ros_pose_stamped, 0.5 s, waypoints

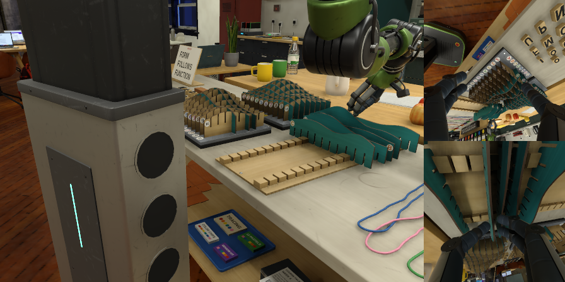R 620 -158 111, -1 48 -88, -95 26 16, 12, tips 0 -16 146, 12 14 147, -12 14 147. L 338 485 209, 30 -31 -90, 93 31 20, 94, tips 0 56 146, 12 -55 147, -12 -55 146. Base. Camera -376 -434 381, 72 60 -36, 64 -77 -1
right_pose: {position: {x: 0.6201, y: -0.1581, z: 0.1110}, orientation: {x: -0.573, y: 0.781, z: 0.203, w: 0.141}}
right_gripper: {position: 0.0122}
right_thumb: {thumb_x: 0.0000, thumb_y: -0.0156, thumb_z: 0.1459}
right_index: {index_x: 0.0115, index_y: 0.0137, index_z: 0.1465}
right_middle: {middle_x: -0.0115, middle_y: 0.0137, middle_z: 0.1465}
left_pose: {position: {x: 0.3378, y: 0.4846, z: 0.2094}, orientation: {x: 0.584, y: 0.781, z: -0.035, w: 0.218}}
left_gripper: {position: 0.0942}
left_thumb: {thumb_x: 0.0000, thumb_y: 0.0562, thumb_z: 0.1456}
left_index: {index_x: 0.0115, index_y: -0.0550, index_z: 0.1468}
left_middle: {middle_x: -0.0115, middle_y: -0.0552, middle_z: 0.1463}
base: {forward: 0.0000, left: 0.0000, turn_left: 0.000}

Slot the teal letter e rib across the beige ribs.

right_pose: {position: {x: 0.6195, y: -0.1568, z: 0.0892}, orientation: {x: -0.573, y: 0.782, z: 0.203, w: 0.141}}
right_thumb: {thumb_x: 0.0000, thumb_y: -0.0155, thumb_z: 0.1459}
right_index: {index_x: 0.0115, index_y: 0.0130, index_z: 0.1465}
right_middle: {middle_x: -0.0115, middle_y: 0.0138, middle_z: 0.1465}
left_pose: {position: {x: 0.3375, y: 0.4846, z: 0.2094}, orientation: {x: 0.584, y: 0.781, z: -0.035, w: 0.218}}
left_gripper: {position: 0.0948}
left_thumb: {thumb_x: 0.0000, thumb_y: 0.0565, thumb_z: 0.1456}
left_index: {index_x: 0.0115, index_y: -0.0552, index_z: 0.1467}
left_middle: {middle_x: -0.0115, middle_y: -0.0556, middle_z: 0.1463}
